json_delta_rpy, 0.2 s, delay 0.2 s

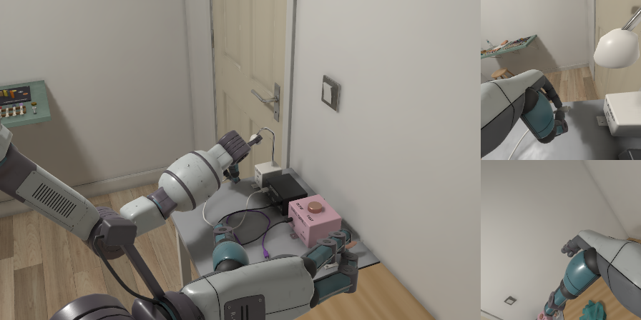R 628 -307 612, 30 92 -26, 95 -31 2, 119, tips 21 -14 152, 30 130 154, 6 130 155. L 634 683 54, 21 18 -96, 59 -81 -2, 0, tips 25 -42 133, 27 -70 135, 9 -56 78. Base. Camera 541 -753 994, 8 85 -51, 99 -10 -1

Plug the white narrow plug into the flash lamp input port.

{"left": {"position": {"x": 7.9, "y": 2.1, "z": -9.3}, "rotation": {"roll": 0.0, "pitch": 0.5, "yaw": -1.2}}}
